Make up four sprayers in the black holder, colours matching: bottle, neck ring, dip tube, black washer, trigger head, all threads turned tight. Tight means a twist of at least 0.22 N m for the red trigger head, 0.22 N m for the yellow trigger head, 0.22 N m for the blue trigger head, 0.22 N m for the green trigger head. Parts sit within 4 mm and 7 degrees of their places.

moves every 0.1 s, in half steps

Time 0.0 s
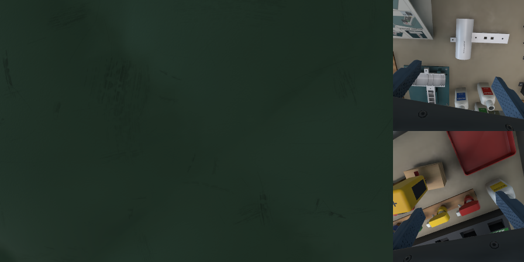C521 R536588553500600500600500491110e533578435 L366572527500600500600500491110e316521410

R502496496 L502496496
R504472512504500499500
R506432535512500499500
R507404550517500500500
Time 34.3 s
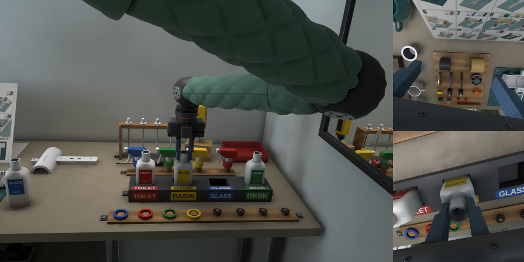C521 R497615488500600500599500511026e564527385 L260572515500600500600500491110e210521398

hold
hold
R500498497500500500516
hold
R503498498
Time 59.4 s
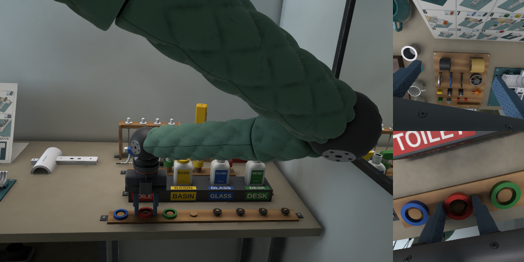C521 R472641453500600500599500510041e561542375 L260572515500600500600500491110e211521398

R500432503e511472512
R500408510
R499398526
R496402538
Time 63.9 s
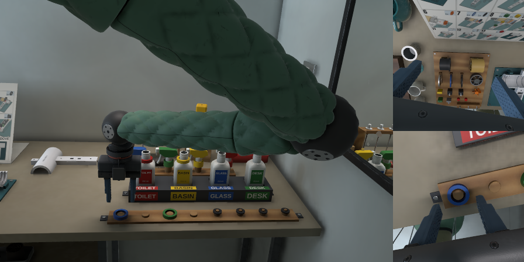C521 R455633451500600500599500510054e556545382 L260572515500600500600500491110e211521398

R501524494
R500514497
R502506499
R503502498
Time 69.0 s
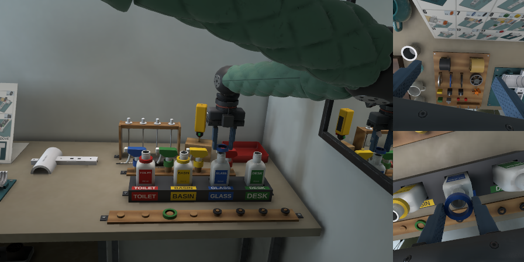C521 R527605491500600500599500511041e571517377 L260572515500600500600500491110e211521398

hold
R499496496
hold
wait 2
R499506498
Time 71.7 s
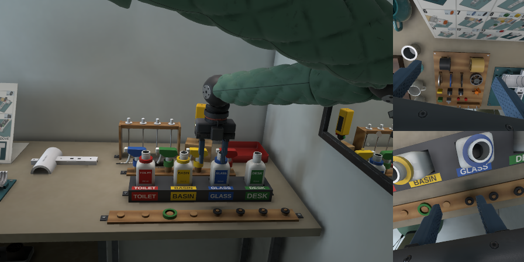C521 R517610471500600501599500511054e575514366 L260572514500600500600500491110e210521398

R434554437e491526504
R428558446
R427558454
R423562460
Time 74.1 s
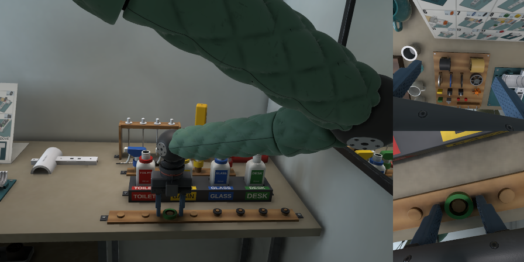C521 R489643455500600500599500510053e567534370 L260572515500600500600500491110e211521398

R502498499500500500460
R502498499500500500490
R500490497500500500490
R500474497500500500490
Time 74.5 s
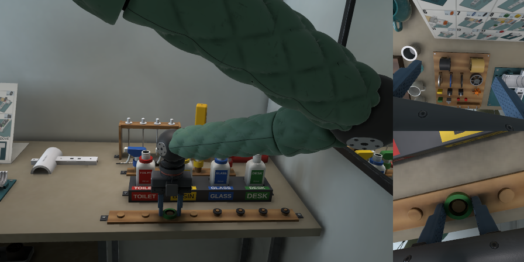C521 R489643455500600500600500510041e567533370 L260572515500600500600500491110e211521398

R513460501
R532452504
R556446509
R579444516
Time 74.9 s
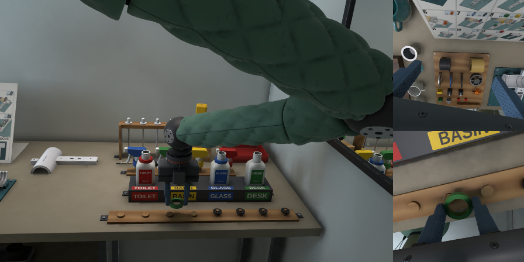C521 R494635456500600500600500510041e571527367 L260572515500600500600500491110e211521398

R592442524
R595444527
R594448533
R591450540
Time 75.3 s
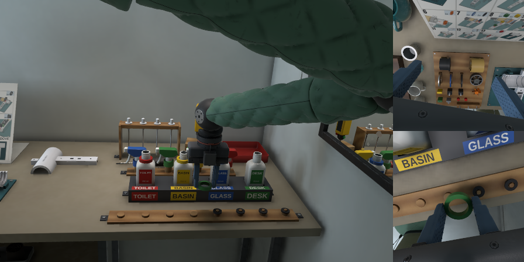C521 R516621463499600500600501510041e576516362 L260572515500600500600500491110e211521398

R589450544
R587452548e502480516
R586452553
R583454558
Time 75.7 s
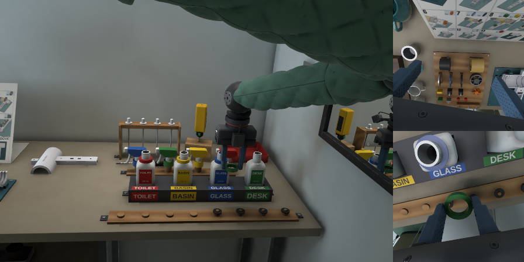C521 R535611474499600500600501510041e577510363 L260572515500600500600500491110e211521398

R580458565
R578458572
R570468568
R554482557
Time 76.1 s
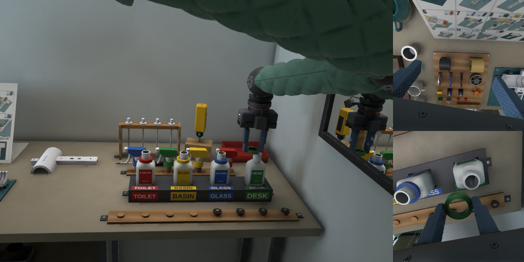C521 R551604487499600500600501510041e575511370 L260572515500600500600500491110e211521398

R534496537
R513506515
R504510502
R500506497
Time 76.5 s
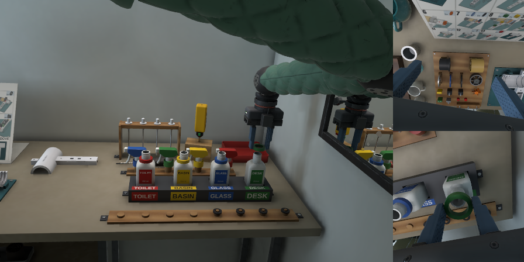C521 R557604495500600500600500510041e574513373 L261572515500600500600500491110e210521398

R499502496
hold
hold
hold
L499498498
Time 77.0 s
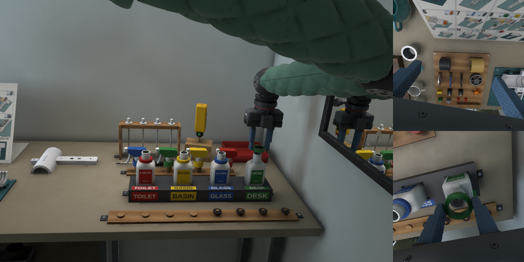C521 R557605495500600500600500510041e574513373 L260572515500600500600500491110e211521398

R499498498
R499504498
R498512497
R498520497
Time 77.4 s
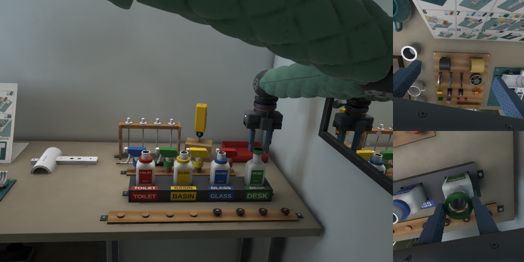C521 R557607494500600500600500510041e573514374 L260572515500600500600500491110e211521398

R499526498
R499528498
R499528496e490514520
R500520497
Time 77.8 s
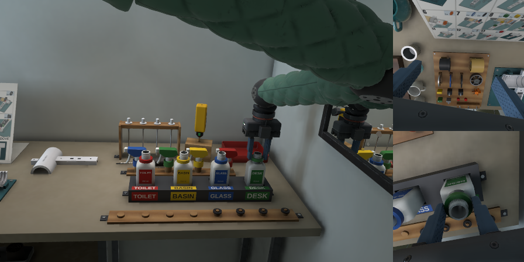C521 R557613494500600500600500510041e572516375 L260572515500600500600500491110e211521398

R502510499502500499513
R500504497
hold
hold
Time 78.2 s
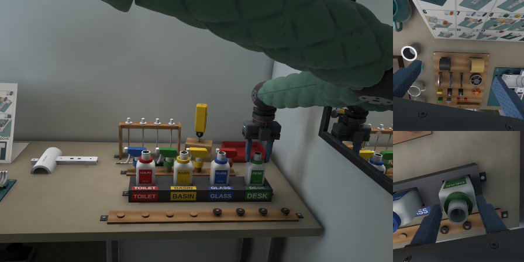C521 R557615494500600500600500510054e572517375 L260572515500600500600500491110e210521398

hold
hold
R499482498
R499464498
R496452501
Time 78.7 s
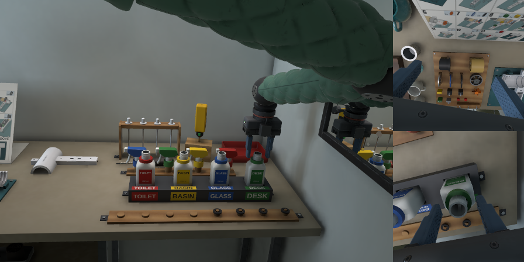C521 R557610495500600500600500510054e573515375 L260572515500600500600500491110e211521398

R485450506
R461456524
R438466543
R420476556
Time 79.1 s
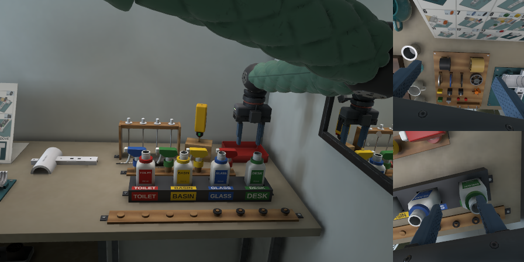C521 R549603500500600500600500510054e571515379 L260572515500600500600500491110e210521398

R413478561
R412480559e458526578
R414480558500500500476e456520582
R414484558e450522584
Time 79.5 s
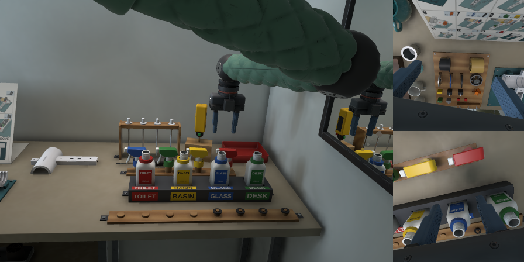C521 R528599515500600500600500510044e564519393 L260572515500600500600500491110e211521398

R414486555
R413488557
R417488559
R413490561
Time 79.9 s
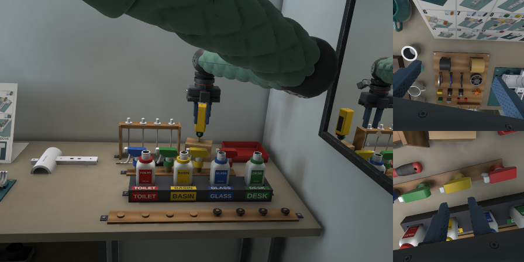C521 R508597528500600500600500510030e553524408 L260572515500600500600500491110e210521397

R415490560
R414492558e427512583
R414494558e423508581
R415494560e416510582
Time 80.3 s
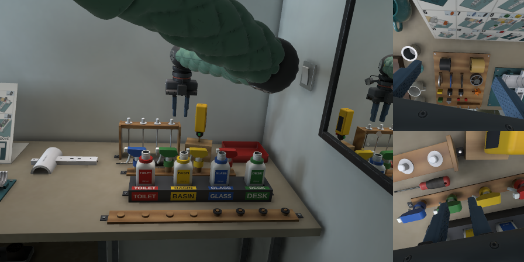C521 R491596540500600500600500510030e540526423 L260572515500600500600500491110e210521397

R415498557e412510577
R419502555
R429506549
R452508533
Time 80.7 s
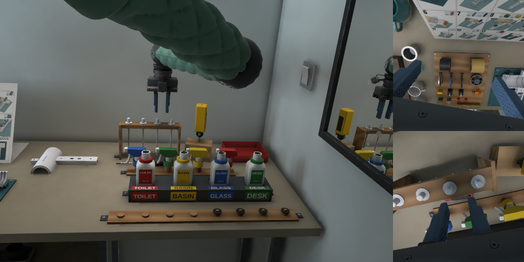C521 R472597554500600500600500510030e524528436 L260572515500600500600500491110e210521397

R473508517
R489508505
R500508500
R503506498
